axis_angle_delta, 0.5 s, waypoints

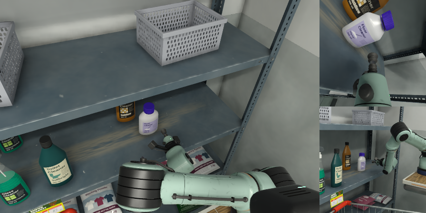R 714 62 1011, 98 -15 -15, 11 -23 97, 40. Camera 118 427 1810, 63 -36 -69, -45 -89 5

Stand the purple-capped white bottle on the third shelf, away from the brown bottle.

position: 0.2 2.0 0.8; rotation: -0.09 -0.70 0.70 11.4
